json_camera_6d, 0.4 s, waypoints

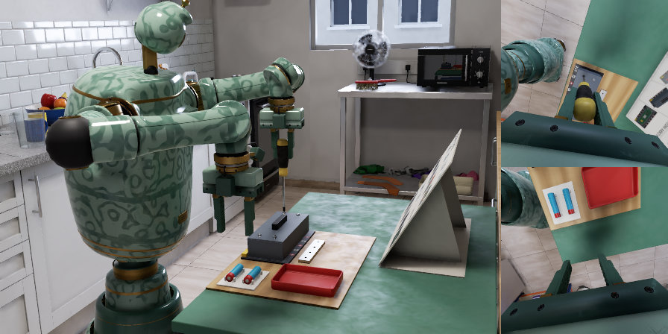R -31 120 1156, 4 97 24, 92 6 -38, 50. L 88 -36 1559, 5 96 27, 96 3 -27, 29. Base. Camera 568, -3 -97 -24
{"right": {"position": [-0.031, 0.120, 1.156], "rotation": [0.383, -0.239, 0.892, 0.923, 0.061, -0.380], "gripper": 0.050}, "left": {"position": [0.088, -0.036, 1.559], "rotation": [0.265, -0.273, 0.925, 0.963, 0.029, -0.267], "gripper": 0.029}, "base": [0.000, 0.000, 0.000]}

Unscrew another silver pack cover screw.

{"right": {"position": [-0.030, 0.120, 1.156], "rotation": [0.383, -0.239, 0.892, 0.923, 0.061, -0.380], "gripper": 0.050}, "left": {"position": [0.087, -0.040, 1.559], "rotation": [-0.218, -0.260, 0.941, 0.976, -0.077, 0.205], "gripper": 0.019}, "base": [0.000, 0.000, 0.000]}
